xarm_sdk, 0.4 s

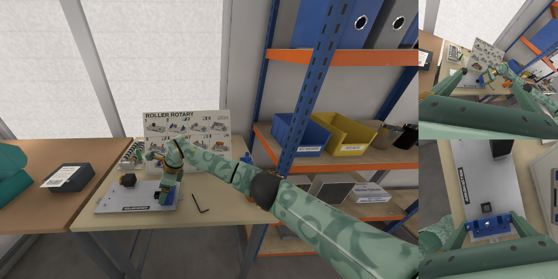R 585 50 52, 8 35 -93, 98 -20 1, 90. L 393 361 366, 70 -66 -26, -55 -74 39, 110. Base. Head -14 32. Camera 162 -22 524, 83 -21 -52, -25 -97 0
right.set_servo_cartesian([584.9, 50.0, 52.4, 179.3, -21.1, 78.5])
right.set_gripper_position(694)
left.set_servo_cartesian([392.6, 360.6, 365.7, 123.7, -61.8, 16.2])
left.set_gripper_position(850)
base.move(0.0, 0.0, 0.0)
head.move(-14.4, 31.5)

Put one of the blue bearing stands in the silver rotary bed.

right.set_servo_cartesian([584.3, 50.7, 46.1, 179.3, -21.1, 78.5])
right.set_gripper_position(616)
left.set_servo_cartesian([392.4, 360.6, 365.8, 123.7, -61.9, 16.2])
